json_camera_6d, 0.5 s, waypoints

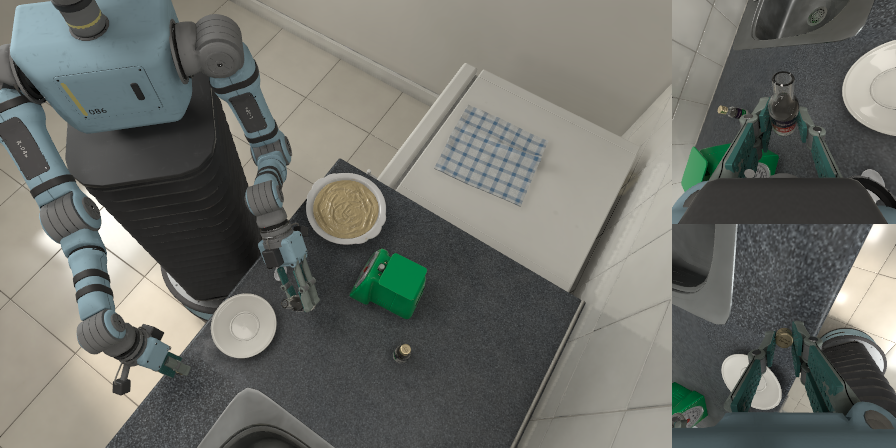R -338 305 1011, 30 51 81, -90 -12 41, 20. L -73 160 1005, 30 91 28, -82 10 56, 32. Camera 1106, 1 -42 -91
{"right": {"position": [-0.338, 0.305, 1.011], "rotation": [-0.306, 0.851, -0.426, -0.904, -0.119, 0.411], "gripper": 0.020}, "left": {"position": [-0.073, 0.160, 1.005], "rotation": [-0.481, 0.397, -0.782, -0.824, 0.100, 0.557], "gripper": 0.032}}

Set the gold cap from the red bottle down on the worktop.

{"right": {"position": [-0.333, 0.319, 1.036], "rotation": [-0.307, 0.849, -0.431, -0.903, -0.117, 0.412], "gripper": 0.000}, "left": {"position": [-0.005, 0.079, 1.046], "rotation": [-0.301, 0.536, -0.788, -0.723, 0.410, 0.556], "gripper": 0.000}}
